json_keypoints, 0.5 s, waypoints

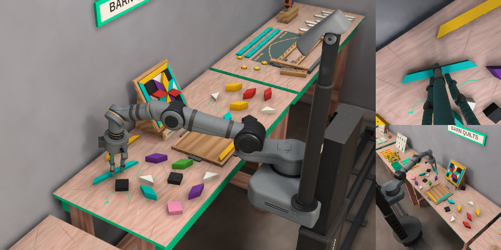R 742 202 22, 14 -4 -99, 22 -97 7, 35. Base. Camera -412 1478 1377, 44 -71 -55, -85 -53 0
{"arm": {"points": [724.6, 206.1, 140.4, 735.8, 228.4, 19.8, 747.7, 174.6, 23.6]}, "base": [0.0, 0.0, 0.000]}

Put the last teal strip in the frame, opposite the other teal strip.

{"arm": {"points": [724.4, 205.9, 145.4, 736.4, 225.6, 25.1, 747.1, 177.5, 28.4]}, "base": [0.0, -0.1, 0.000]}
